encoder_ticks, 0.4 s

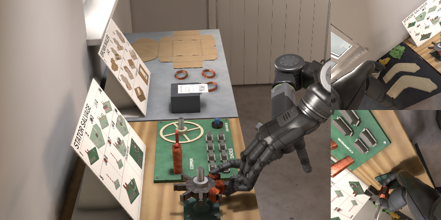R joints 106 40 -105 119 -149 63 85, 610 -100 80, 97 23 0, 0 0 -100, 29, tips 14 24 124, 24 69 125, 6 69 125, -10 40 61, -21 39 55. L joints 135 52 -76 91 -93 101 -141, 527 283 360, -1 0 -100, -100 0 1, 96, tips 15 12 123, 21 -106 124, 4 -106 125, -13 -107 122, -28 -104 102. Torso joints 141. Base. Camera 723 1145 939, 1 -89 -45, -100 1 -5
3253,2499,857,3397,353,2768,3019,29,14,24,124,24,69,125,6,69,125,-10,40,61,-21,39,55,3588,2634,1188,3083,991,3194,441,96,15,12,123,21,-106,124,4,-106,125,-13,-107,122,-28,-104,102,141,0,0,2048

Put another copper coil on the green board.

3350,2608,731,3305,561,2350,2638,14,16,43,119,23,59,122,6,58,121,-10,41,57,-21,40,52,3587,2634,1187,3082,991,3193,441,96,15,12,123,21,-106,124,4,-106,125,-13,-107,122,-28,-104,102,141,0,0,2048
